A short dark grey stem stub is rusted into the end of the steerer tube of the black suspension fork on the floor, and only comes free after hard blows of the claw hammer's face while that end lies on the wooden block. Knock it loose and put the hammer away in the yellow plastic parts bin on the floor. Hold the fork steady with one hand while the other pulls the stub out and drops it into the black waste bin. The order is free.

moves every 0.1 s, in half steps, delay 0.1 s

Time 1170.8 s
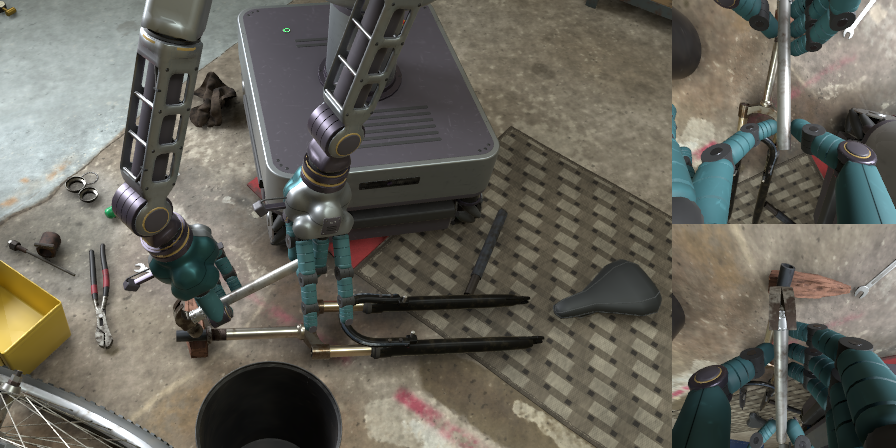C550 R465812459531594512463500593014t500472731i537516734m500515735r463515734e462632497 L503796475486599494464500593016t500523731i537343713m500479733r463343712e547606505

Li500510507m500526489r500510507
Li500511507r500510507
Li500511507r500511507
Li500511507r500511507
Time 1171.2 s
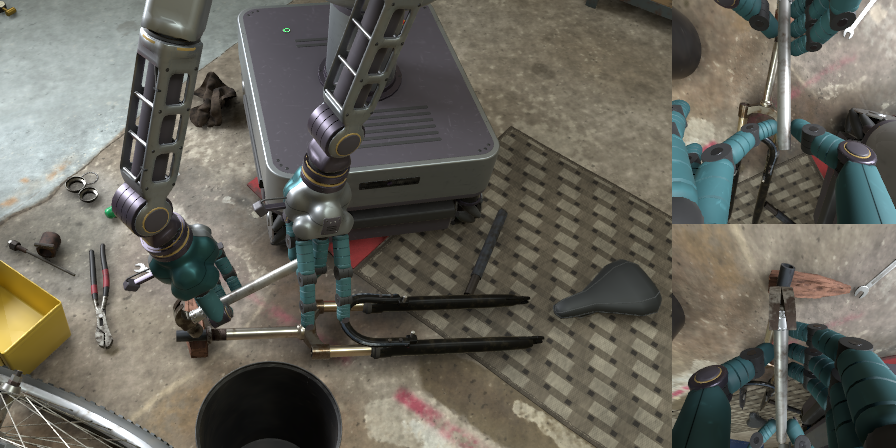C550 R465812459531594512463500593014t500472731i537516734m500515735r463515734e462632497 L503796475486599494464500593015t500523731i537356721m500480733r463354721e547606505

R497488501498500504500 L501496503498500504500i500511506r500511506
R497480501497500507500 L503496503496500509500i500511506r500511506
R496466498493500517500 L505496504493500517500i500510505r500510505
R495450496490500524500 L507496505490500524500i500509504r500509504
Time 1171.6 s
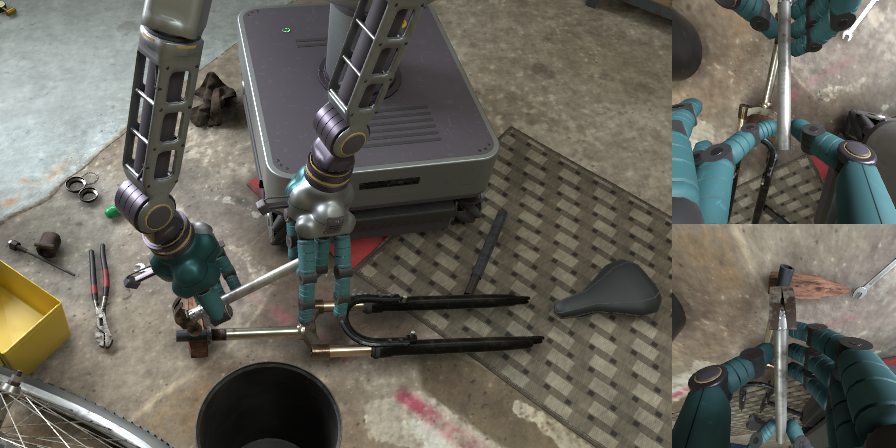C550 R465811459528595511463500593014t500472731i537516734m500515735r463515734e463629495 L504796476482598493464500593015t500523731i537369729m500480733r463367728e548605505

R497438497490500530500 L508498506490500530500e568520487
R500428500488500534500 L508500507488500534500e598534488
R503428503490500535500 L510502508488500534500
R507432505491500533500 L508500507488500534500
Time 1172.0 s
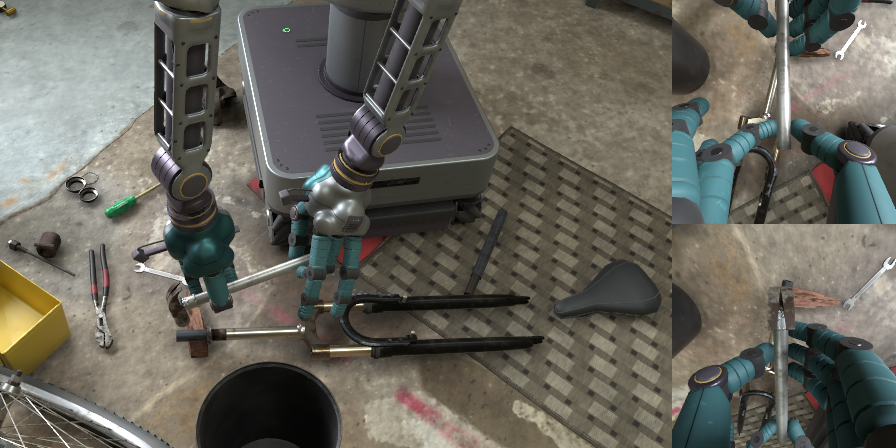C550 R463800458507600501463502593014t500472731i537516734m500515735r463515734e468607481 L504797476462592485464500593015t500523731i537376732m500480733r463375732e558607503

R507444505493500527500 L505500509490500530500
R507456505495500522500 L503498508492500525500
R503470503499500513500 L502498505496498516500
hold
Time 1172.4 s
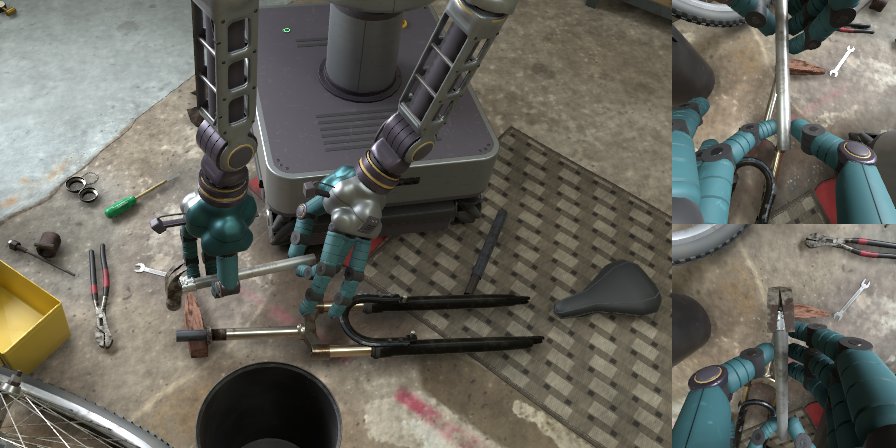C550 R463791459488599495463501593014t500472731i537516734m500515735r463516734e477594475 L504796477446582479465500593015t500523731i537376732m500480733r463375732e576616504

L499496502499500502500
L499496502
hold
hold
